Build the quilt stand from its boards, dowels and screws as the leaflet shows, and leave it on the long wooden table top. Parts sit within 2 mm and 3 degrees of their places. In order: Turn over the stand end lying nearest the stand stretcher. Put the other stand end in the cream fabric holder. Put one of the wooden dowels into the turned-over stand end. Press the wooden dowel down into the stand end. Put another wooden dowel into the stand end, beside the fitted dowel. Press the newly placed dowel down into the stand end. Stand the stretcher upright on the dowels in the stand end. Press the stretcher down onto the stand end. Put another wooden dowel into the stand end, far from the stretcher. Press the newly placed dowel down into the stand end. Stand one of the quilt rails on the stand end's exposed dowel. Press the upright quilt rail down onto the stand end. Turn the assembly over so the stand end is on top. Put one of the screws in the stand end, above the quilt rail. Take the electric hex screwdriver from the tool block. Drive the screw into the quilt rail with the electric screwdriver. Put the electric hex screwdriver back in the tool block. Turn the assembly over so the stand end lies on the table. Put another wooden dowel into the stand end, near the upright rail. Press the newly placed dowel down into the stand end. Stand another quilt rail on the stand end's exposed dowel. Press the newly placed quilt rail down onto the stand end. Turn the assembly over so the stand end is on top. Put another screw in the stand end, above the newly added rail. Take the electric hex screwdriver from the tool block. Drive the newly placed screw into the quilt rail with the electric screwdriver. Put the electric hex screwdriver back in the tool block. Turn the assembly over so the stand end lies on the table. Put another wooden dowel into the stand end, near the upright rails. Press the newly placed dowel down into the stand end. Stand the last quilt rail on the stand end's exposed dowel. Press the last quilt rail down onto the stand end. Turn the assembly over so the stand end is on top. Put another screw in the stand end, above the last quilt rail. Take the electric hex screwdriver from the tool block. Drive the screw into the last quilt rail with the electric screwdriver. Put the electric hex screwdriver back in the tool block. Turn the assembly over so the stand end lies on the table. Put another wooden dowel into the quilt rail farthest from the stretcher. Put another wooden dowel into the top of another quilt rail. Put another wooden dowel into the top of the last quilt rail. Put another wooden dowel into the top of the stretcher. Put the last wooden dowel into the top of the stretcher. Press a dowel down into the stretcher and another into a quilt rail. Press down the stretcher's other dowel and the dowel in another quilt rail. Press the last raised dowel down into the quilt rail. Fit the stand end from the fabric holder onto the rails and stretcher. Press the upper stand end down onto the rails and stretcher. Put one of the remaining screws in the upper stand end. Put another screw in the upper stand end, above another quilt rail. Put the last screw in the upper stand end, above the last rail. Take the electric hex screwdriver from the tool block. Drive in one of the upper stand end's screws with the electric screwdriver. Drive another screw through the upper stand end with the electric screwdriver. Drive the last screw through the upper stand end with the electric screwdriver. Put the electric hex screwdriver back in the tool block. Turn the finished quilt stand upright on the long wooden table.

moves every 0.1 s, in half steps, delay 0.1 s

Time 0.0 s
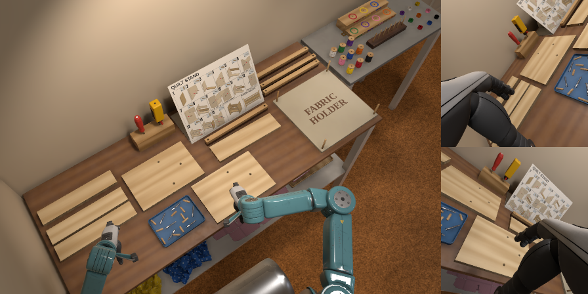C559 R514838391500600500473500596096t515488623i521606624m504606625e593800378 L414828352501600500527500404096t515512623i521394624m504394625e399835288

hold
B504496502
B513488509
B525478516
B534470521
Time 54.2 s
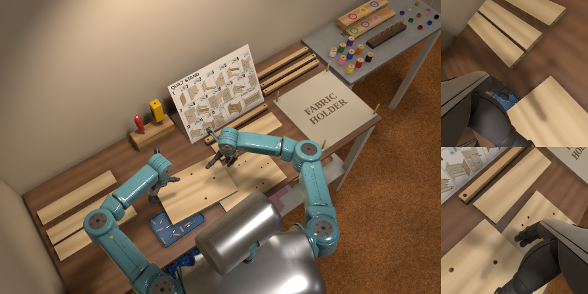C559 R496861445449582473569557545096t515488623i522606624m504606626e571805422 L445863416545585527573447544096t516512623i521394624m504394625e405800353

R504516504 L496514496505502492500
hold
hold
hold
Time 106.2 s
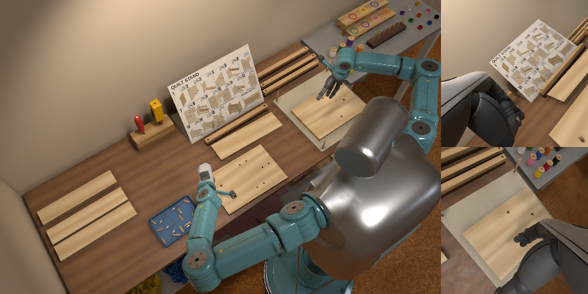C559 R607838515456581461556559559096t515488623i521604625m504607625e682778492 L486846426499594534528533410000t521456581i517452625m506456574e489781320

hold
B499501498
B494505492
L500500500 B487512483
B481519474
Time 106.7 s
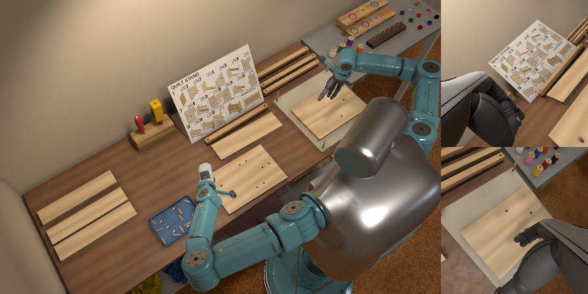C559 R610839513455581462557559557096t515488623i521604625m504607625e684778486 L487846426500594534525533409000t521456581i517452625m506456574e487781320

B475525465
B470531457
B465536451
B461541445
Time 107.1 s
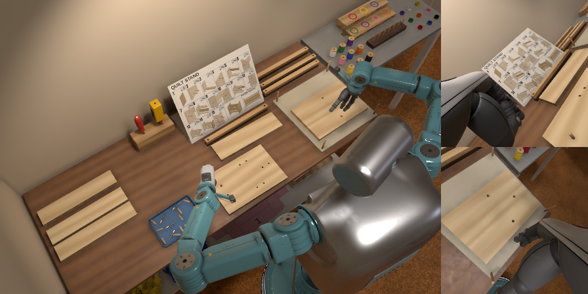C559 R623839494450581468564559549096t515488623i521604625m504607625e693778459 L490846423504594534514533407000t521456581i517452625m506456574e477781318

B458544440
B456547436
B455549433
B454551431
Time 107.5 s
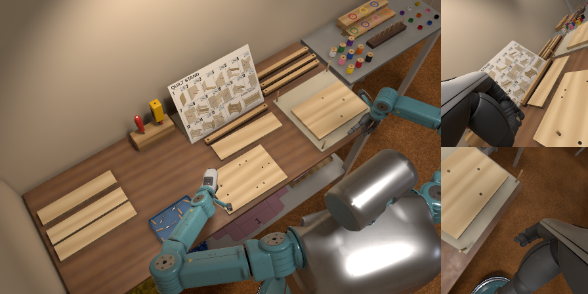C559 R638838462445581479572559536096t515488623i521604625m504607625e701778414 L494846418511594533496533406000t521456581i517452625m506456574e461781318

B453551431
B453550432
B455548435
B457545438
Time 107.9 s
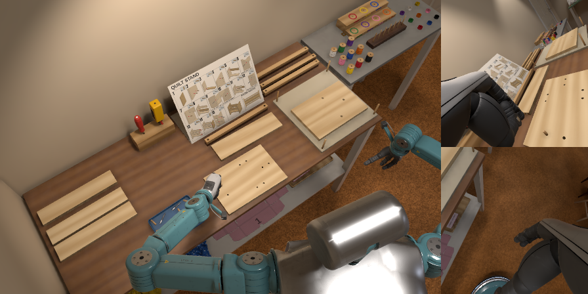C559 R648838425442581490578559521096t515488623i521604625m504607625e699778366 L498846412517594530476533409000t521456581i517452625m506456574e444781322

B460542442
B464538448
B469533455
B473528462
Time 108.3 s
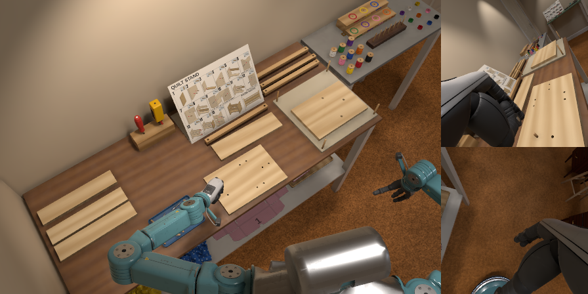C559 R649838396441581500581558508096t515488623i521604625m504607625e691778330 L499846408522594527462533414000t521456581i517452625m506456574e432781327

B478522469
B485515478
B491508487
hold
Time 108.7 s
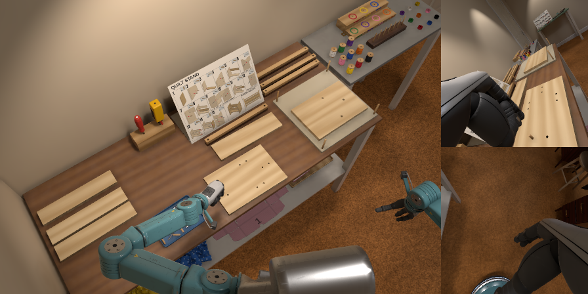C559 R649838383442581504581558502096t515488623i521604625m504607625e685778314 L500846406524594525456533417000t521456581i517452625m506456574e427781330

hold
hold
hold
hold
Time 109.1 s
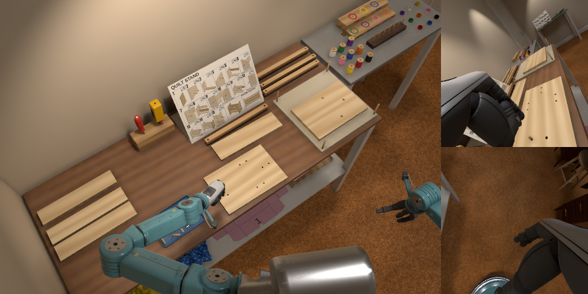C559 R649838384441581504581559502096t515488623i521604625m504607625e685778314 L500846406524594525456533417000t521456581i517452625m506456574e427781330

Li500499500
Lt499500511i498488503
Lt497512533i497471504
Lt494538542i496451501
Lt496551531i500454497
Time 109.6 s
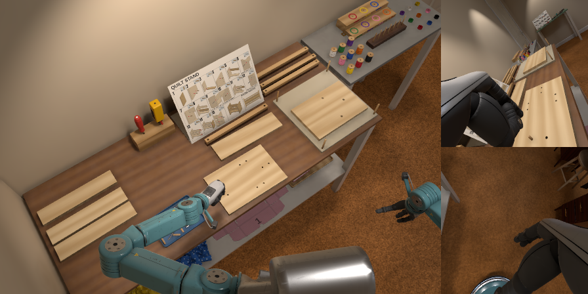C559 R649838384441581504581559502096t515488623i521604625m504607625e685778314 L500846406524594525456533417000t519460603i515435628m506456574e427781330

Lt497542511i500469495
Lt500522500i502486496
Lt500511498i501495498
hold
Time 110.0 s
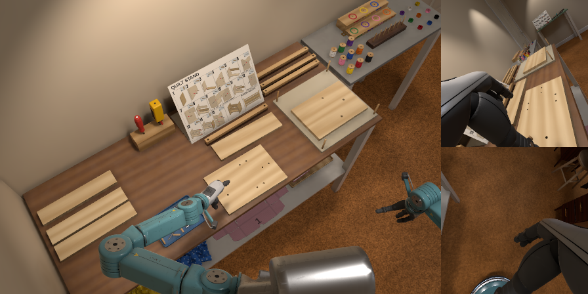C559 R649838384441581504581559502096t515488623i521604625m504607625e685778314 L500846406524594525456533417067t516509624i515399625m506456574e427781330

hold
L486512501498504502500t499500500i499500500
L468528503496508506500t499494501i499506500
L451542504493512509500t500489501i500511500
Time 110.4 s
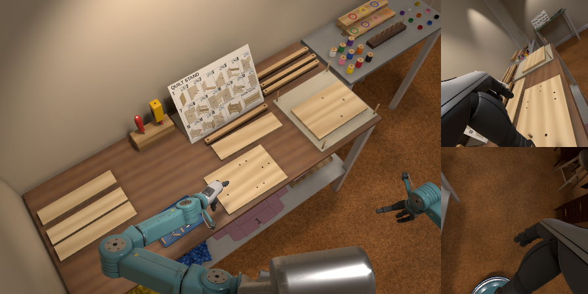C559 R649838384441581504581559502096t515488623i521604625m504607625e685778314 L497849406523595523453531417067t515511624i515401626m506456574e427781329

L444550503493514511500t500489501i500511497
L449544506493512509500t500490499i500510490
L463532505495510508500t500490493i501511483
L474524504496508506500t500488486i501510486
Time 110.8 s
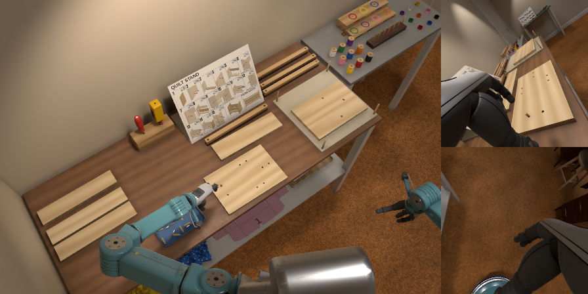C559 R649838384441581504581559502096t515488623i521604625m504607625e685778314 L487858407518597517444524421043t515496623i515418616m506456574e427779331

L474522502496506506500t500489484i501510492
L472522502497506506500t501490488i501510497e503494510
L472524502497506506500t501488494i501510499
L463530505495510508500t501490498i501510500
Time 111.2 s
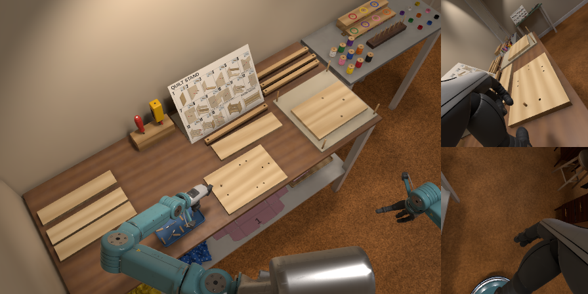C559 R649838384441581504581558502096t515488623i521604625m504607625e685778314 L481862407515598514440520423023t516481607i517431607m506456574e428779333

L448548504491514509500t501489499i500505500
L435558506491518511500t501493500i501504500
L425564508491520513500t501495500i500502500
L423566507491520513500t500502500i501503499
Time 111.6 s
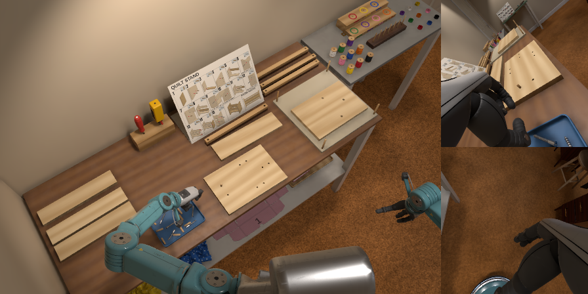C559 R649838384441581504581558502096t515488623i521604625m504607625e685778314 L468874408508599506430510429009t518470607i518437608m506456574e430785335

L431560506491518513500t500495496i502511495m500500498
L443550505493514511500t500498500i500501500m499500500
L459534505495510510500t500498499i500501500
L474522502t500500502i499494503m500500501
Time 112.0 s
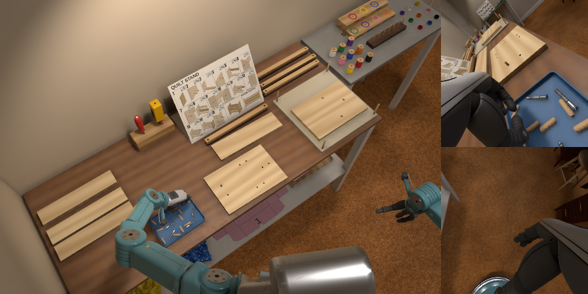C559 R649838384441581504581558502096t515488623i521604625m504607625e685778314 L456884409502600500423501437004t517468605i519441606m506457574e435793340

L488510501500502504500
hold
hold
L500502502
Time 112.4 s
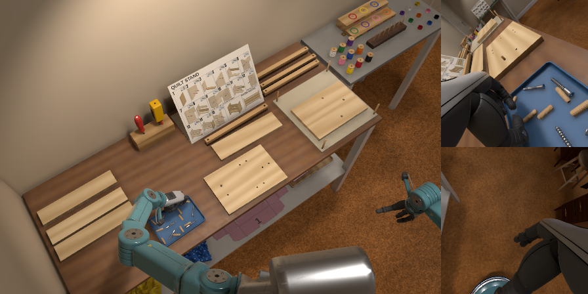C559 R649838384441581504581559502096t515488623i521604625m504607625e685778314 L454886409500600500422500437006t517468607i518438608m506456574e435794340

L500514500
L500528500500502500500
L500534500
L500530500
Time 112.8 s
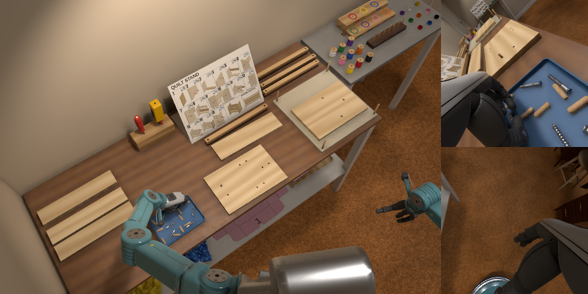C559 R649838384441581504581559502096t515488623i521604625m504607625e685778314 L454890409500600500421500438006t517468607i518438608m506456574e438797342

L500522498e510524499
L500514500e506520497
hold
hold
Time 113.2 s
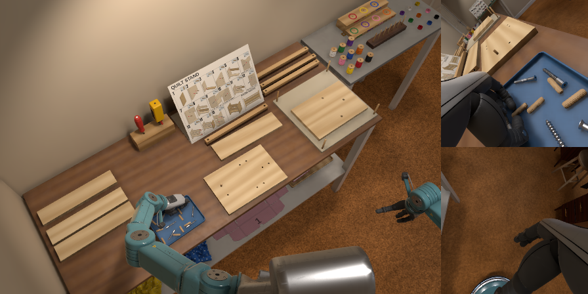C559 R649838383441581504581559502096t515488623i521604625m504607625e685778314 L454894409500600500421500438006t517468607i518438608m506456574e439801342

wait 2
L500502500
hold
Li499500500
hold
L500502500
hold
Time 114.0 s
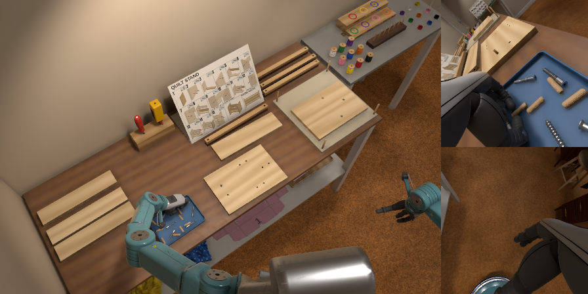C559 R649838384441581504581559502096t515488623i521604625m504607625e685778314 L454894409500600500422500438006t517468607i518438607m506456574e439801342

hold
hold
Lt500496500i500504501
Lt500495500
Li500505500
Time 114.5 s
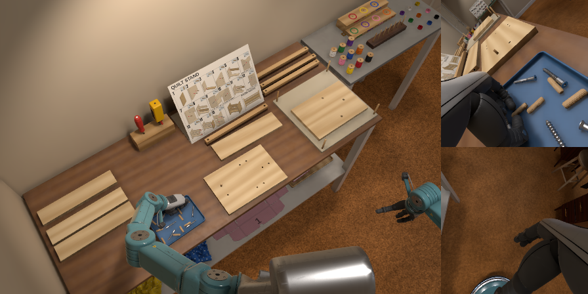C559 R649838384441581504581559502096t515488623i521604625m504607625e685778314 L454894409500600500422500438002t517465607i518441608m506457574e439801342

Li501505500
Li501505500
Lt500499500i500505500
Lt501501499i500501499
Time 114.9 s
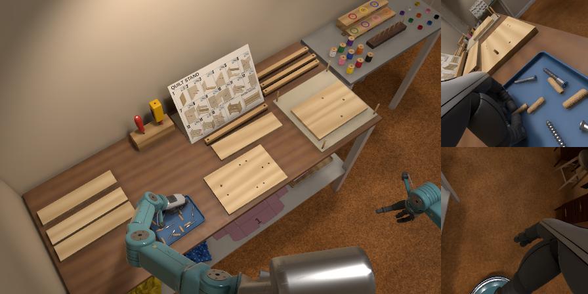C559 R649838384441581504581559502096t515488623i521604625m504607625e685778314 L454894409500600500422500438000t517464607i519445608m506457574e439801342

Lt501499497i500501498m500500497
hold
Lt500496498i500503499m500500497
Lm500500497
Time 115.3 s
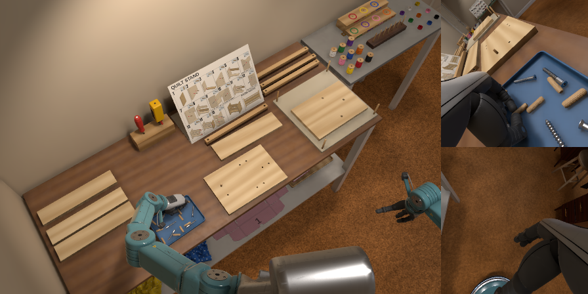C559 R649838384441581504581559502096t515488623i521604625m504607625e685778314 L454894409500600500422500438000t518464605i519445607m506456571e439801342

Lt500497500m500500497
Lm500500497
Lm500500497
Lm500500497
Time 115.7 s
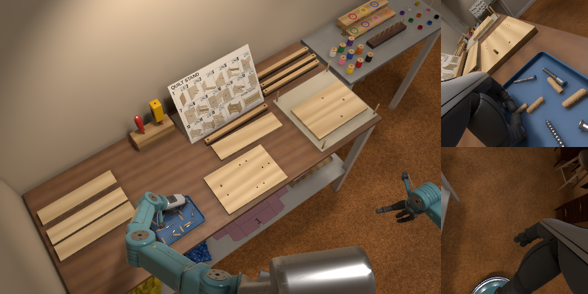C559 R649838384441581504581559502096t515488623i521604625m504607625e685778314 L454894409500600500422500438000t518463606i519445607m507456567e439801342

L500500500t500496498i501505498m500499498
L500498500t501492496i502508496
L500492500t501489495i502510494m500499499
L500486500m500500498
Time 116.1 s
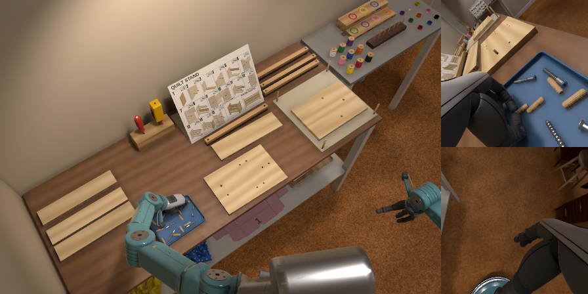C559 R649838384441581504581559502096t515488623i521604625m504607625e685778314 L454893409500600500422500438000t518463606i520446608m507455565e439801341

L500480500i501511494m500500498
L500478500i500511493
L500476500
L498476500
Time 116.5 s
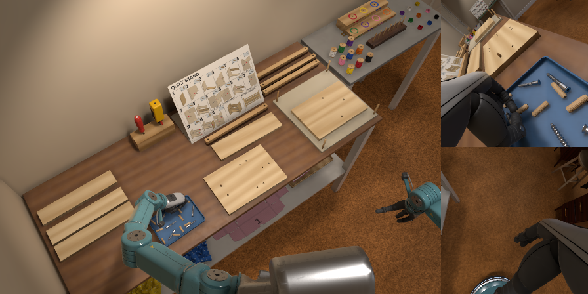C559 R649838384441581504581559502096t515488623i521604625m504607625e685778314 L454888409500600500422500438000t518462606i519446608m507455563e437797340

L500478500
hold
L500496500
hold
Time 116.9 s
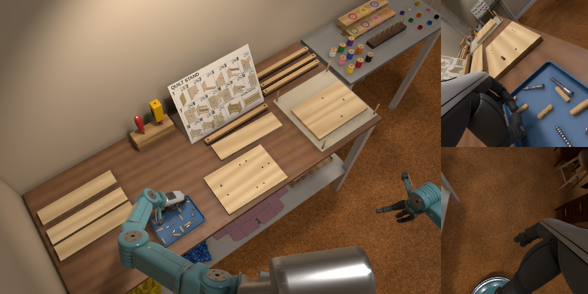C559 R649838384441581504581559502096t515488623i521604625m504607625e685778314 L454886409500600500422500438000t518462606i519446608m507455563e435795339

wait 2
Le500508496
Le501516490
Le501520488
L500500500e501520488
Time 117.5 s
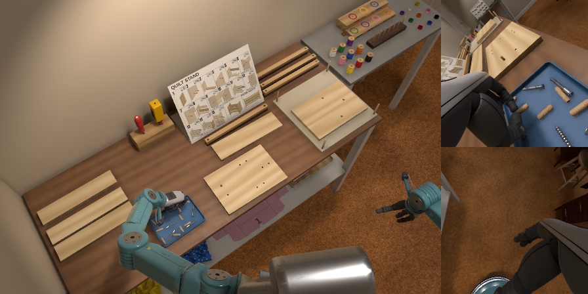C559 R649838384441581504581559502096t515488623i521604625m504607625e685778314 L454886409500600500421500438000t518462606i519446608m507455563e436798338

Le501520486
Le503524486
Le505526486
L500500500e507528487
